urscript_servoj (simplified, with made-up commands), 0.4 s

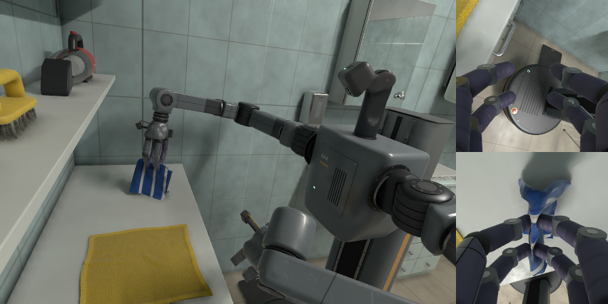R joints 99 74 -89 86 -85 91 -52, 631 -417 996, 13 9 -99, -41 -90 -14, 0, tips 21 -7 176, 22 13 176, -22 9 176, -22 -9 176. L joints 77 82 -84 127 -59 66 -117, 396 92 955, -14 -63 -76, -86 -30 40, 45, tips 22 32 176, 22 -33 176, -22 -32 176, -22 32 176. Torso joints 554. Camera 690 588 1445, -32 -88 -35, -95 30 11
right: servoj([1.7230, 1.2937, -1.5553, 1.5029, -1.4816, 1.5842, -0.9158])
right: rq_move(255)
right: set_thumb([0.021, -0.007, 0.176])
right: set_index([0.022, 0.013, 0.176])
right: set_middle([-0.022, 0.009, 0.176])
right: set_ring([-0.022, -0.009, 0.176])
left: servoj([1.3505, 1.4260, -1.4623, 2.2194, -1.0310, 1.1574, -2.0462])
left: rq_move(178)
left: set_thumb([0.022, 0.032, 0.176])
left: set_index([0.022, -0.033, 0.176])
left: set_middle([-0.022, -0.032, 0.176])
left: set_ring([-0.022, 0.032, 0.176])
set_torso([0.554])

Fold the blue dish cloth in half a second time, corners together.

right: servoj([1.7071, 1.3234, -1.5300, 1.4823, -1.4785, 1.4841, -0.6989])
right: set_thumb([0.022, 0.020, 0.161])
right: set_index([0.022, -0.024, 0.155])
right: set_middle([-0.022, -0.027, 0.154])
right: set_ring([-0.022, 0.027, 0.154])
left: servoj([1.3507, 1.4262, -1.4622, 2.2204, -1.0314, 1.1574, -2.0455])
